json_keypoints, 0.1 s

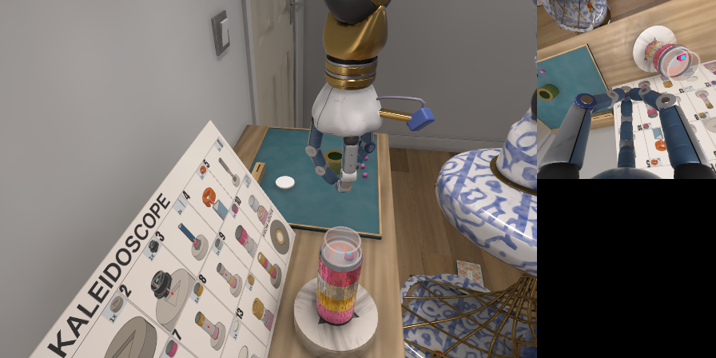R 319 425 1052, 0 0 -100, 41 91 0, 8, tips 0 -12 146, 11 6 146, -10 6 146. Base. Camera 158 806 1364, 49 -63 -61, -81 -58 -5
{"arm": {"points": [319.0, 424.6, 1171.7, 313.4, 411.9, 1051.7, 324.9, 437.5, 1051.7], "thumb": [0.0, -11.6, 146.0], "index": [10.8, 6.4, 145.9], "middle": [-10.2, 6.2, 146.0]}, "base": [0.0, 0.0, 0.000]}

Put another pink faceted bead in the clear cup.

{"arm": {"points": [309.0, 474.9, 1186.4, 305.1, 466.5, 1066.3, 313.3, 484.7, 1066.5], "thumb": [0.0, -4.2, 142.6], "index": [1.8, -0.6, 140.9], "middle": [-1.0, 0.7, 140.8]}, "base": [0.0, 0.1, 0.000]}
